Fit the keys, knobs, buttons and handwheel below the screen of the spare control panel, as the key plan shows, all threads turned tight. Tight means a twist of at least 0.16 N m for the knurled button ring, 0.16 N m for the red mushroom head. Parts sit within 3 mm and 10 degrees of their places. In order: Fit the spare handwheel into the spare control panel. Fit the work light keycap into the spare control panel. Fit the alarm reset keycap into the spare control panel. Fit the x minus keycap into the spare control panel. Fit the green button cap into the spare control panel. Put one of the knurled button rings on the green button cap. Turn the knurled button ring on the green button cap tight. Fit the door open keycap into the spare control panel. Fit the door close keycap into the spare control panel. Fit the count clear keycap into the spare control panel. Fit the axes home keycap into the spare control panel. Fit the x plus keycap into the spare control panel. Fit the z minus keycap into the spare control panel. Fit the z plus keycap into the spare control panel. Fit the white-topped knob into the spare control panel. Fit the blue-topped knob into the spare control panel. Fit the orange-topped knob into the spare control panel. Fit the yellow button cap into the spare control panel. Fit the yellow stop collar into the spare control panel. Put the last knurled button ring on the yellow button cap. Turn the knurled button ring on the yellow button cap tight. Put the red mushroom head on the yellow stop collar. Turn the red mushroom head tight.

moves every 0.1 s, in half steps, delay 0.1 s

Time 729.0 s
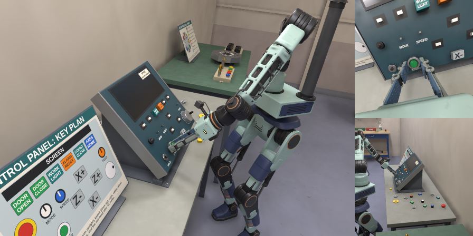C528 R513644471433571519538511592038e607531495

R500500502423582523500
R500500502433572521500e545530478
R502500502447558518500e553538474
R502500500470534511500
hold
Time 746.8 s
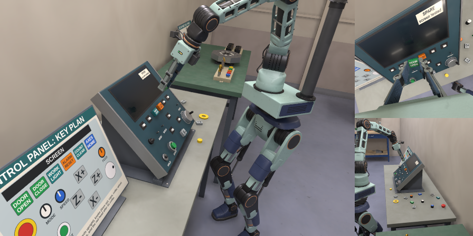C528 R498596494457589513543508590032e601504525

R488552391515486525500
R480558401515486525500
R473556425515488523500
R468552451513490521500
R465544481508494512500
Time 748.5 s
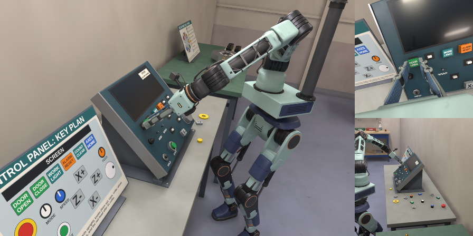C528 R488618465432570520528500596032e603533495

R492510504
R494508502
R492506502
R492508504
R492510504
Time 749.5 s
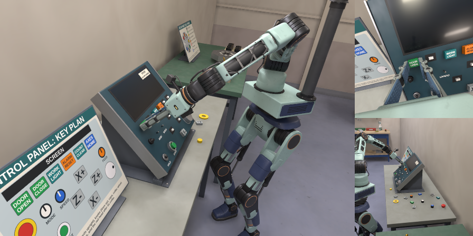C528 R485621466432570520528500596032e600536495

hold
hold
R496504502
hold
hold
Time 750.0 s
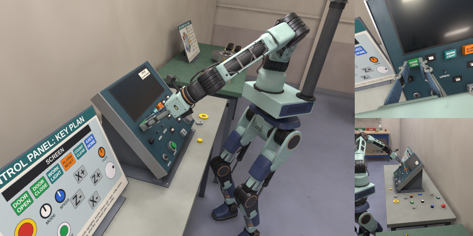C528 R485621466432571520528500596032e600535495

R500500502
R502498500
hold
hold
R502496500500500500510
R502498500500500500509
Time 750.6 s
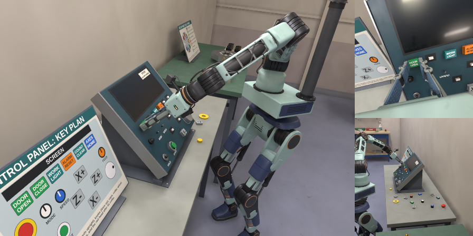C528 R485621466432571520528500596032e600535495

hold
hold
R508492498
R520478495
R530464501498498496503
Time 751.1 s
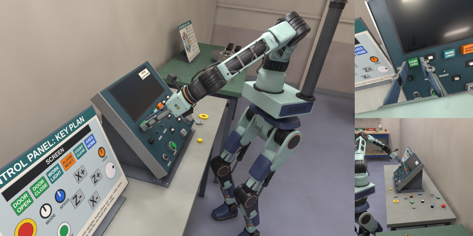C528 R487619466432571520528500596041e601534495

R533454519498496488500
R534448547499496478500
R535440575497496472500
R532444597497494468500
R526454609495492466500
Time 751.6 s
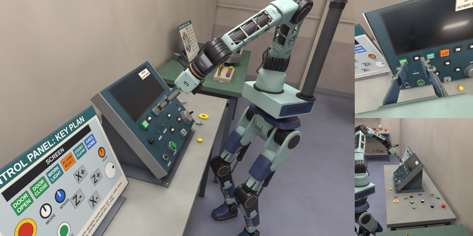C528 R497604480446583515523497597044e602512514

R519462617495490464500
R513466619496488462500
R507466618496488462500
R501466618495486466500
R501464618497486470500
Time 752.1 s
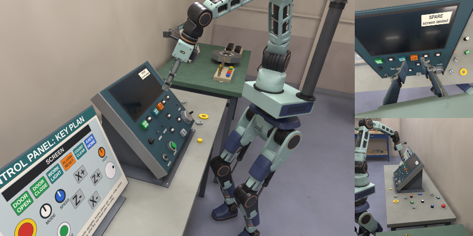C528 R500594512474596507510496599044e595499539

R505464618497488474500
R507470618497490478500
R511480619497490482500
R517494621499490486500
R521510621498490488500
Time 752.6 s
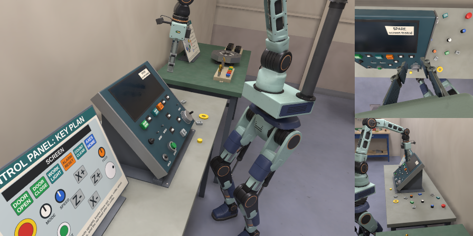C528 R502587541491600502499498600044e593497551

R523528613498492492500
R526546609500494494500
R528560605500494494500
R526570593500494494500
R527580585500494496500
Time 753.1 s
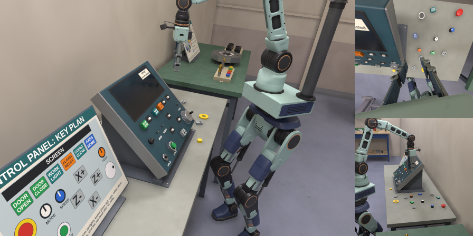C528 R508599571497600500492500600044e591496560

R527586579500494498500
R527592573e460518508
R525598567502496498500
R524602561
R522604557502496500500
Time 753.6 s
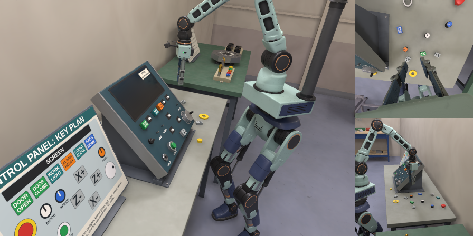C528 R515624591500600499487501599044e581500564

R520602549500496500500
R516598539500496500500
R513584525
R506562510502498502500
R502538502
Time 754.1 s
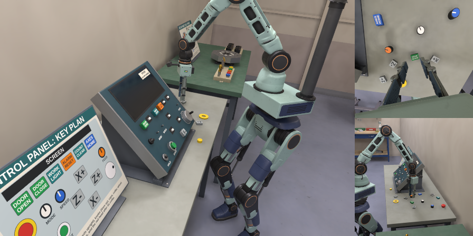C528 R519650602501600499484501599044e566510571

R500516500
hold
hold
hold
hold
R500508502
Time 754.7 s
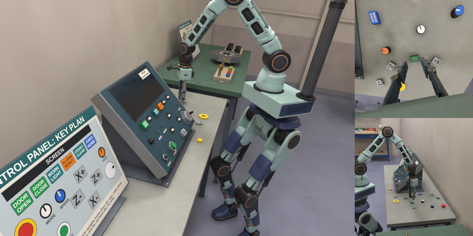C528 R519653602500600500484500599044e563513573

R498520502
R498530502498502500500
R500534502
R500534502
R498530500
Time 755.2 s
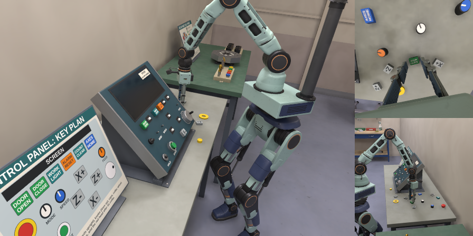C528 R519660602500600499485501599044e559516575

R500518500
R500510502500500500478
R500504500
hold
hold
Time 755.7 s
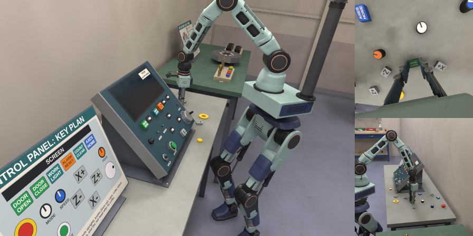C528 R519664602500600499484501599032e557519576

hold
hold
hold
hold
R500478500
R498450496
